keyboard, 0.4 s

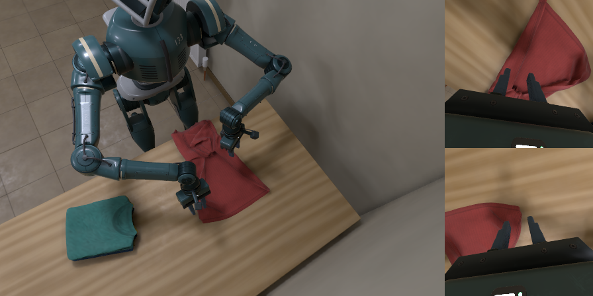R 3 1115 287, 20 93 -31, -84 0 -54, 36. L 137 1078 516, 17 98 -10, -50 -1 -87, 36. Base. Camera 2010, 7 90 43, 100 -8 0

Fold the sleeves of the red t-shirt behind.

L> d61 s25 k3 e13 l4
